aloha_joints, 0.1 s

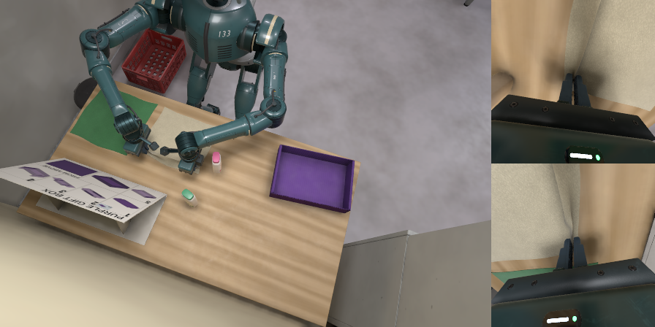R joints 102 20 -108 71 -74 81 -44, 554 -108 834, 0 1 -100, 100 3 0, 5. L joints 93 20 -92 71 -87 89 -37, 555 92 834, 1 -1 -100, -100 -4 -1, 6. Torso joints 249. Base. Camera 859 347 1883, -34 -6 -94, -32 94 5
[1.624, 0.344, -1.603, 1.231, -1.517, 1.558, -0.648, 0.05, 1.787, 0.350, -1.883, 1.241, -1.294, 1.414, -0.763, 0.05, 0.249, 0.000, 0.000, 0.000]

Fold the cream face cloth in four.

[1.619, 0.342, -1.606, 1.226, -1.520, 1.553, -0.652, 0.07, 1.778, 0.344, -1.886, 1.229, -1.294, 1.414, -0.770, 0.06, 0.248, 0.000, 0.000, 0.000]
